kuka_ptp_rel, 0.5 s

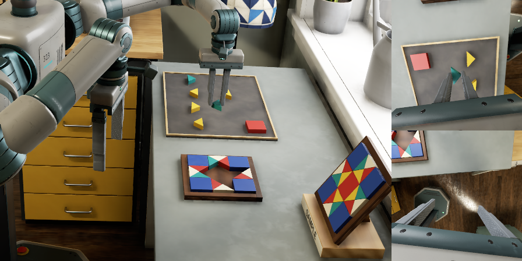R joints 108 69 -72 131 -60 111 -111, 381 -352 227, 0 0 -100, 0 -100 0, 128. L joints 99 50 -95 113 97 -91 -12, 553 268 77, -1 1 -100, -96 -28 0, 27. Torso joints 631. Camera 706 -1547 967, -10 87 -48, 98 16 8

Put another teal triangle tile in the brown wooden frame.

R: PTP_REL {A1 0.09, A2 -0.02, A3 0.05, A4 -0.03, A5 0.11, A6 0.07, A7 0.03}
L: PTP_REL {A1 -0.55, A2 -15.92, A3 0.45, A4 -7.82, A5 0.61, A6 1.11, A7 7.01}
L: GRIP(21.5)
